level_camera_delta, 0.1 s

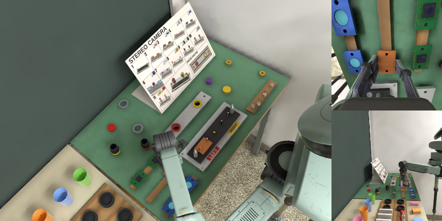R -105 1157 460, 0 100 0, -71 0 70, 43. Base. Camera 2007, -10 84 54, 99 11 0

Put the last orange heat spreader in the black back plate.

R500494500500500500491 B500500500
